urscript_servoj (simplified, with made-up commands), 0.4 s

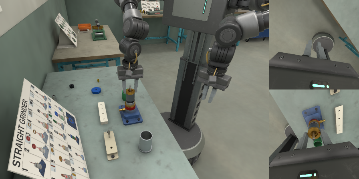R joints 92 -9 -125 60 -59 19 -71, 585 -7 157, 0 1 -100, 82 -58 0, 43. L joints 98 43 -122 122 -65 -9 -15, 422 298 181, 0 0 -100, -1 -100 0, 17. Torso joints 860. Base. Camera 1064 463 607, -61 -56 -55, -69 73 2
right: servoj([1.6062, -0.1602, -2.1835, 1.0454, -1.0284, 0.3296, -1.2384])
right: rq_move(155)
left: servoj([1.7071, 0.7519, -2.1211, 2.1281, -1.1265, -0.1499, -0.2680])
left: rq_move(215)
set_torso([0.860])
set_base([0.000, 0.000, 0.0000])

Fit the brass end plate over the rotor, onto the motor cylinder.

right: servoj([1.6059, -0.1593, -2.1833, 1.0474, -1.0286, 0.3285, -1.2377])
right: rq_move(132)
set_base([0.000, 0.000, 0.0001])
